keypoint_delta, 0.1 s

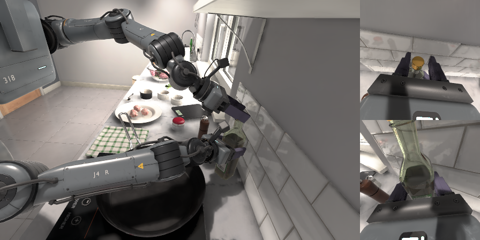R 209 360 461, 77 29 57, 59 0 -80, 64. L 203 230 454, 90 44 -8, -9 0 -100, 47. Base. Camera 492, 4 51 86, 100 -8 0

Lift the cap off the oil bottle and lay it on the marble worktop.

R500500500506500494496500507 L507500531468500444505500435 B500500500
